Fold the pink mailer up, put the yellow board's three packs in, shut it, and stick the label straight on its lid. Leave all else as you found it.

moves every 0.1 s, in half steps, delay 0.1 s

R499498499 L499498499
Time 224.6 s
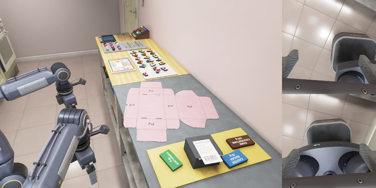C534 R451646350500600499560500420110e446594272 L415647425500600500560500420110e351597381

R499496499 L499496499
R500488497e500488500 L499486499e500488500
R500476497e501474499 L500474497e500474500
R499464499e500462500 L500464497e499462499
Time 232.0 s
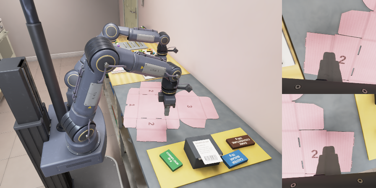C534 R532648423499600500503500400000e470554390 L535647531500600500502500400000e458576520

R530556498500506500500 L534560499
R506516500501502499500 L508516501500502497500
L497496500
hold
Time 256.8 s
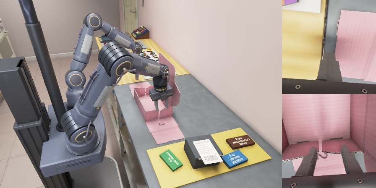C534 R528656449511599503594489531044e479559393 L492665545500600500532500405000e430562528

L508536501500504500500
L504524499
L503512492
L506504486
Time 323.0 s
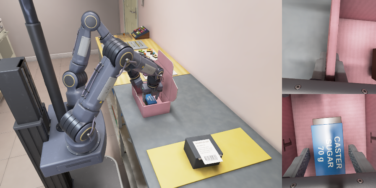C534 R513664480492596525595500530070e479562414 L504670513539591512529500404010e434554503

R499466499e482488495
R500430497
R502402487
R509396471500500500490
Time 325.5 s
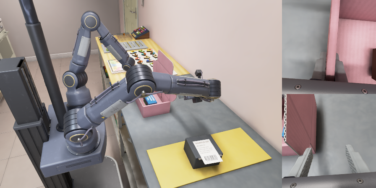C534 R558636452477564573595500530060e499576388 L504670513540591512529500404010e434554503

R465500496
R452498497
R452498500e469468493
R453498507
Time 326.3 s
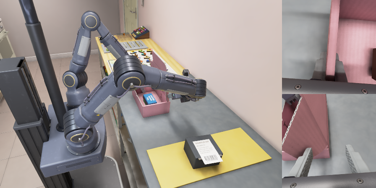C534 R542636454477564573595500530060e489567385 L504670513539591512529500404009e434554503

R476498548
R483498553
R490500552
R496498541500500500460 L501514504
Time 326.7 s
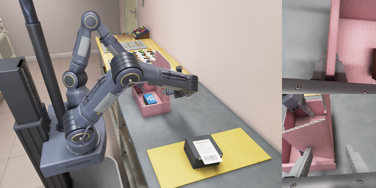C534 R537636463477564573595500530060e488565388 L504670513539591512529500404009e434554503

R500498521500500500460 L501502504
R501498507501500499460 L503496503502500490511
L503494503
R497500500500502500460
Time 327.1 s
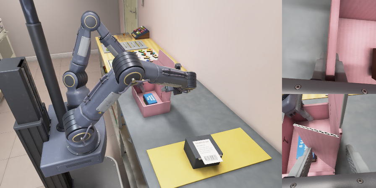C534 R537636469476564573595500531056e489566390 L504670514539591513531500405009e434554502

R497500500500502500460 L500500500
R497500500500500500490 L499476501502502496520
R496500501500500500493 L499432501
R496500501500500500500 L499392501499506496500
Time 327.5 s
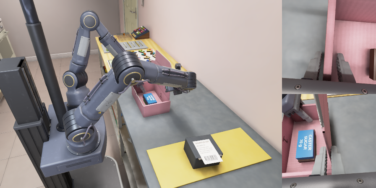C534 R537636468477564573595500530005e488566390 L504668514542590513530500404034e432553502

R497500500500500500495 L497380503498518494500
L496398514496530493520
L494434527495538491500
L491454538495544488500
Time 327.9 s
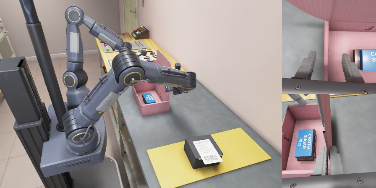C534 R537636469477564573595500531004e489566390 L504645515546588506517498402054e411550512

L489466545494546487500e466510528
L489476547494546487500e483510526
L487486552494546487500e500508524
L494488559495550486500e522512531
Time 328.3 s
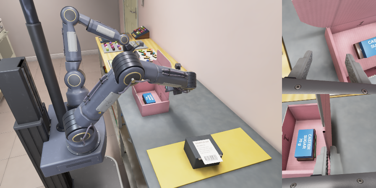C534 R537636469476564573595500530004e489566390 L502637524552584485484493402060e403552518

L503486567494558484500
L524490567491566481500
L551498551491566481500
L566504535493564483500
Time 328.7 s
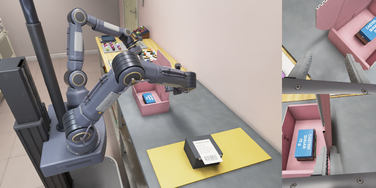C534 R537636469477564573595500530004e489566390 L504634538550576458443492418060e412557527

L568504525494562484500
L568504517494556484500
L570504507494548487500
L567502494495538488500
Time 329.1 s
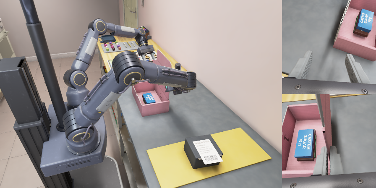C534 R537636469476564573595500530004e488566390 L519635545533567434412497453060e435576543

L553502461496522493500
L535500428
L503496434501500499500
L470496460
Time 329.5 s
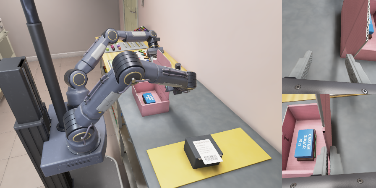C534 R537636469476564573595500531004e488566390 L531636537523564426404500471060e449587543

L458498471
L462498467
L468498458
L474500456
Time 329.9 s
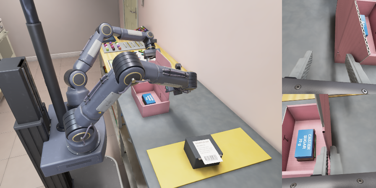C534 R537636468475564573595500532004e489566390 L524636531523564427404501471060e441578541

L480498453
L487498450
L499498450
L509498450
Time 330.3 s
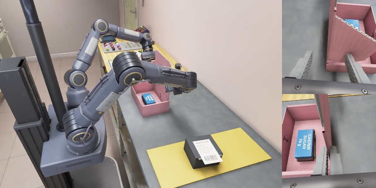C534 R537636468475564573595500532004e489566390 L520636521523564427404501471060e436572539

L517498453
L521498457500500500460
L516498473500500500460
L508498491500498500460
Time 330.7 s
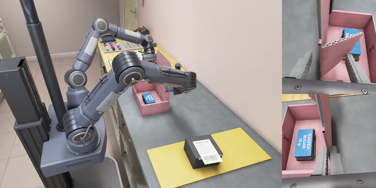C534 R537636468477564573595500530004e488566390 L523636511523564427404501471060e438571536

hold
L499498501500500500460
L499498501500500500467
hold
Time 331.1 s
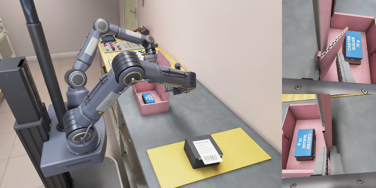C534 R537636469476564573595500531004e488566390 L524636510523564427404501471019e439571536

hold
hold
hold
hold
L496498498
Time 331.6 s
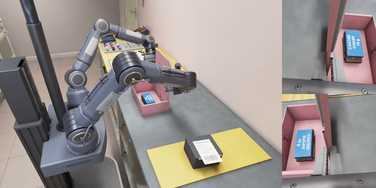C534 R537636469476564573595500531004e489566390 L524636510522564427404500472007e439572536

hold
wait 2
R501500499500504500514
hold
hold
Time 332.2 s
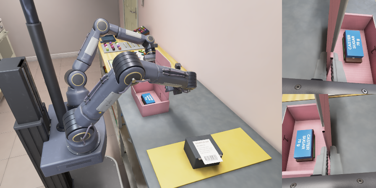C534 R537636469475564573595500532004e489566390 L524636510522564427404501472007e439571536

hold
hold
R497498500
R496498496
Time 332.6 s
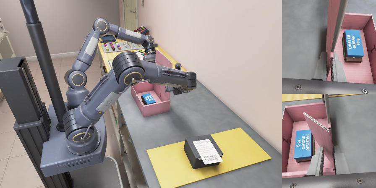C534 R537636468476564573595500530018e489566390 L524636510523564427404500470007e438571536

R492498488
R496498474
R503498458
R508500445
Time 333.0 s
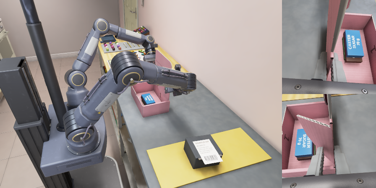C534 R537636465477564573595500530018e488565388 L524636510522564427404500472007e439571536

R512500444
R528482456500500500528
R556444482
R565412507500500497500e521516530
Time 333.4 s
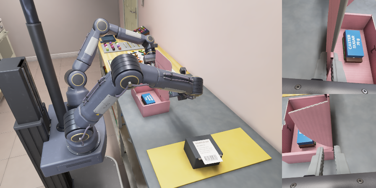C534 R542633455477564573595500530018e488566384 L524636510523564427404500471007e438571536

R548392527499500490500 Le503498495
R519390542497502481500
R504388555496504474500
R490406573495504470500
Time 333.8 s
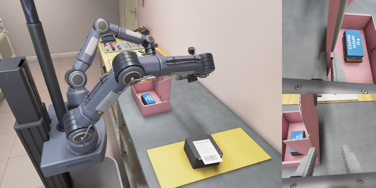C534 R551611462484567572595491529046e488566390 L524636510523564427404500471007e439571535

R479434596496504469500
R469462610497504473500
R462474617497502476500
R467482596498502480500
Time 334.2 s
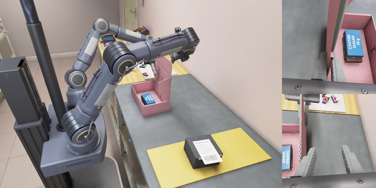C534 R546598483501571570592472528046e481561398 L524636510523564427404501471007e439571535

R481488554
R479496513499502499500
R457502488497500505500
R440506481497500511500
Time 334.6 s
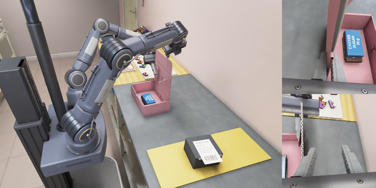C534 R541596494506572569591467527046e477559404 L524636510523564427404500471007e439571535

R447514480496500517500
R458522486496500520500
R467532490493498522500e501502507
R472544493492498524500
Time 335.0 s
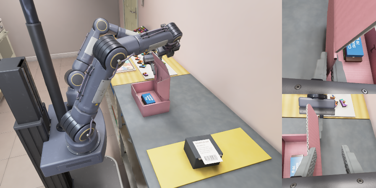C534 R531599490497574567594479527045e473556399 L523636510522565427404502472007e438571535

R479550495492498524500
R488550495493500519500 L501498499
R495548497495500515500
R496542498497500511500
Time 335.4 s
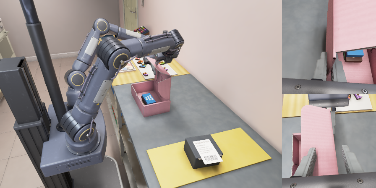C534 R527608489484576563596496529046e476558401 L524636510523564427404501471007e439571535

R495534497
R493526498 L497498497500500500511
R496514498499500499500
hold
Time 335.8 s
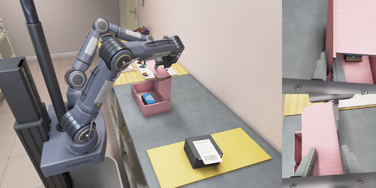C534 R526614489481576562596500529046e477559402 L524636510523565427404501471007e439571535

R499504499
hold
hold
L496500501
L487500506
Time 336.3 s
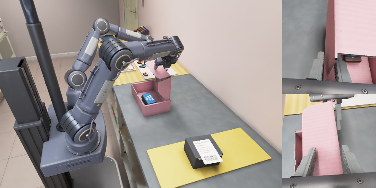C534 R526614489481576562596500529046e477559402 L524636510523564427404501471018e439571535

L482498519
L480498534
L479500545
L480498553
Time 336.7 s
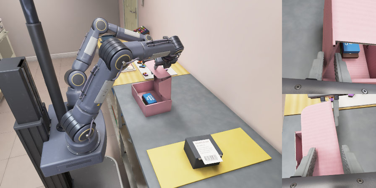C534 R525614489481576562596500529046e477559402 L521636514523564427404501471018e437571536

L461502537510500502540
L419510508532500509540
L404530479549502516540
L433568463554502516540
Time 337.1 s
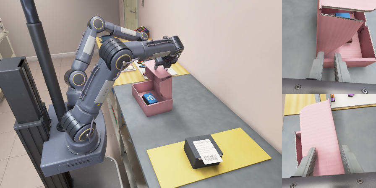C534 R526614489481576562596500529046e477559402 L510638522521573435404501470022e429566535

L468576467545502514540
L488542481525502507529
hold
hold
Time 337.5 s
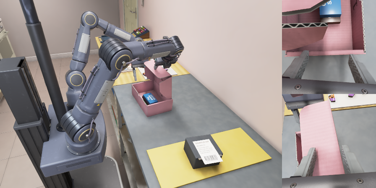C534 R525614489481576562596500529046e477559402 L501650516513590459404501472079e425560527

hold
hold
hold
L499506496500486500500
L499514493500476500500
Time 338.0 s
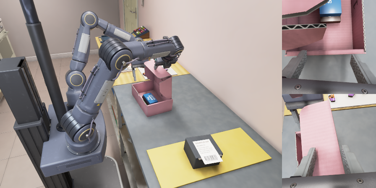C534 R525614489481576562596500529046e477559402 L501650516513591460404501471080e425560527

L500520494500484500500
L500524497
L499520499
R501506499499498499500 L497518500
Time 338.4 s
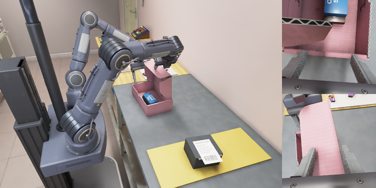C534 R525614489481576562596500529046e477559402 L501653515517590461408500461080e425559527

R493516498499488499500
R483526496496478498500
R469536490495484497500
R461542484495494497500
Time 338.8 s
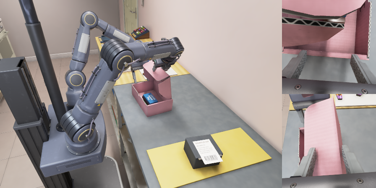C534 R523617488476577558592500538046e479560403 L501653515517590460408500461080e425560527

R457544482 L497518500
R463546482496500498504
R470548484495500497500
R477548489495500497508
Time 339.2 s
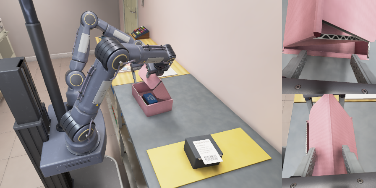C534 R514626485476579556592500540047e475557399 L501653515517590460408500461080e425560527

R485548492495500497500
R490544495495500497508
R497542497495500497500
R499538499495500497511
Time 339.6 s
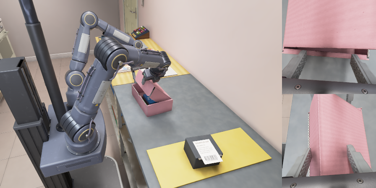C534 R510636483477582553592501540064e475557399 L501653515517590460408500461080e425560527

R501536499
R503534500496502496509e502504517
R501530499
R497524500496500498500
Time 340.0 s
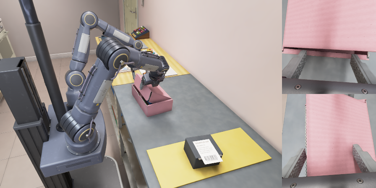C534 R510642483479584550592500539085e476558402 L501653515517590460408500461080e425560527

R492526497
R486524494497500500500
R485524492
R483522493
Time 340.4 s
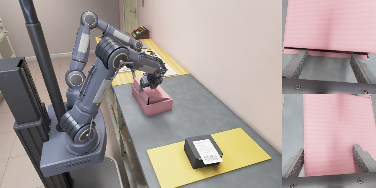C534 R508646482481585550592498539085e475558402 L501653515517590460408500461080e425560527

R483524493
R488522495
R493518495
R497514497
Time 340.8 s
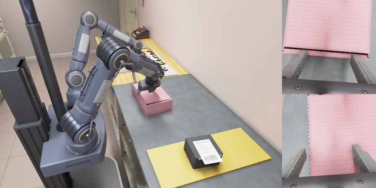C534 R505651481480585549592499539084e476558402 L501653515517590460408500461080e425560527

R499508499
hold
hold
R503468495499502501500 L500482500504484504500
R515438487497504497500 L500448500507466507500
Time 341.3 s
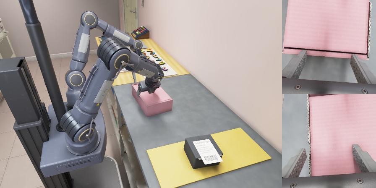C534 R505652481480585549592499539084e476558402 L501653515517590460408500461080e425560527

R548444460495512486500 L502436493508452512500
R582472430492522475460 L501448492509440516460
R597494414490526474460 L508462488507436517460
R596502407489526472460e483490481 L509466484507432517460
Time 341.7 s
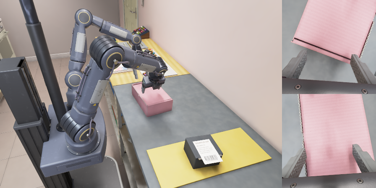C534 R516643473492588547595492531084e471555396 L502643515520594471426495432080e419555521

R589502405490524471500e483490483 L510470481507434517500
R587500399489524470473 L510470478506434519462
R581498396490522471500 L510474475506434519500
R576494395490520471500 L510476475507434517500
